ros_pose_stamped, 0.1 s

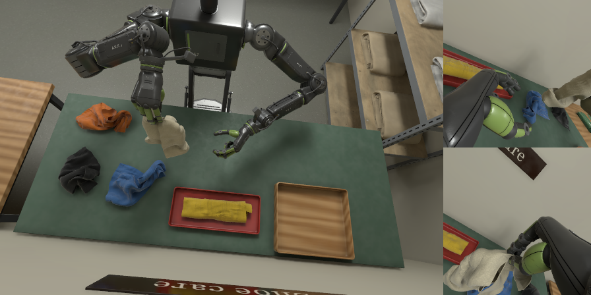R 494 -104 412, 33 0 -94, 94 -3 33, 0, tips 12 34 125, 23 46 124, 7 51 127, -10 43 56, -22 42 51. L 467 88 197, 8 -97 -25, -100 -8 0, 62, tips 15 -8 124, 24 -86 126, 6 -85 125, -10 -40 66, -22 -39 60. Base. Camera 777 70 1005, -34 5 -94, -9 99 8
right_pose: {position: {x: 0.4942, y: -0.1045, z: 0.4118}, orientation: {x: 0.708, y: 0.686, z: 0.121, w: 0.118}}
right_gripper: {position: 0.0000}
right_thumb: {thumb_x: 0.0124, thumb_y: 0.0342, thumb_z: 0.1249}
right_index: {index_x: 0.0234, index_y: 0.0461, index_z: 0.1243}
right_middle: {middle_x: 0.0072, middle_y: 0.0510, middle_z: 0.1267}
right_ring: {ring_x: -0.0098, ring_y: 0.0429, ring_z: 0.0561}
right_little: {little_x: -0.0219, little_y: 0.0416, little_z: 0.0509}
left_pose: {position: {x: 0.4669, y: 0.0875, z: 0.1972}, orientation: {x: 0.580, y: -0.535, z: 0.452, w: 0.416}}
left_gripper: {position: 0.0620}
left_thumb: {thumb_x: 0.0149, thumb_y: -0.0082, thumb_z: 0.1242}
left_index: {index_x: 0.0235, index_y: -0.0855, index_z: 0.1255}
left_middle: {middle_x: 0.0059, middle_y: -0.0850, middle_z: 0.1251}
left_ring: {ring_x: -0.0100, ring_y: -0.0401, ring_z: 0.0661}
left_little: {little_x: -0.0215, little_y: -0.0391, little_z: 0.0596}
base: {forward: 0.0000, left: 0.0000, turn_left: 0.000}

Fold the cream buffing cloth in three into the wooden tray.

right_pose: {position: {x: 0.4995, y: -0.1056, z: 0.4132}, orientation: {x: 0.744, y: 0.650, z: 0.103, w: 0.118}}
right_thumb: {thumb_x: 0.0207, thumb_y: 0.0774, thumb_z: 0.1021}
right_index: {index_x: 0.0161, index_y: 0.0276, index_z: 0.1141}
right_middle: {middle_x: 0.0036, middle_y: 0.0299, middle_z: 0.1132}
right_ring: {ring_x: -0.0108, ring_y: 0.0426, ring_z: 0.0556}
right_little: {little_x: -0.0215, little_y: 0.0416, little_z: 0.0508}
left_pose: {position: {x: 0.4669, y: 0.0842, z: 0.2049}, orientation: {x: 0.576, y: -0.532, z: 0.456, w: 0.420}}
left_thumb: {thumb_x: 0.0150, thumb_y: -0.0079, thumb_z: 0.1242}
left_index: {index_x: 0.0235, index_y: -0.0857, index_z: 0.1255}
left_middle: {middle_x: 0.0059, middle_y: -0.0852, middle_z: 0.1251}
left_ring: {ring_x: -0.0100, ring_y: -0.0400, ring_z: 0.0661}
left_little: {little_x: -0.0212, little_y: -0.0391, little_z: 0.0604}
base: {forward: -0.0001, left: 0.0002, turn_left: 0.000}
